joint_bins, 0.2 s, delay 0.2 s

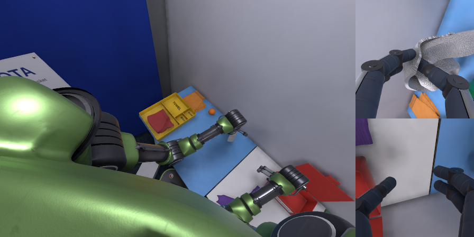R joints 36 -11 118 -21 -92 -100, 364 -425 145, 30 17 -94, 39 88 28, 53, tips 0 -35 145, 12 34 146, -12 35 146. L joints -41 20 92 2 -99 21, 570 -175 252, 71 -35 -62, -61 15 -78, 5, tips 0 6 145, 12 -7 147, -12 -24 147. Torso joints 725. Base. Camera 93 26 933, 45 21 -87, 42 -91 0

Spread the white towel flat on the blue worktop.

114 123 127 119 140 148 100 128 126 128 128 129 128 128 128 128 126 128 128 127 129 131 0 128 128 128 128 128 128 128 128 128 128 128 128 128
